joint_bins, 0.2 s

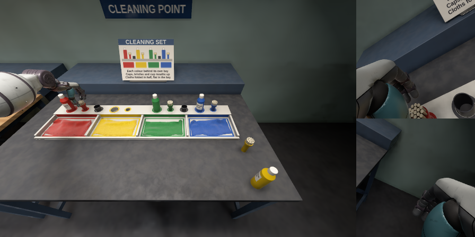R joints 135 118 -100 110 81 -64 4, 424 -746 259, 0 0 -100, 98 -20 0, 56, tips 22 20 153, 30 96 155, 6 96 154. L joints 97 60 -81 58 82 -45 6, 876 648 113, 0 0 -100, -99 -10 0, 56, tips 21 -20 153, 30 -96 154, 6 -96 154. Torso joints 473. Base. Head 0 46. Camera 201 0 636, 70 0 -72, 0 -100 0

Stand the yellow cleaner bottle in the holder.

128 128 128 128 128 128 128 119 128 128 128 128 128 128 128 128 128 134 135 130 144 121 119 138 120 128 128 128 128 128 128 128 128 128 128 128 128 128 128 128
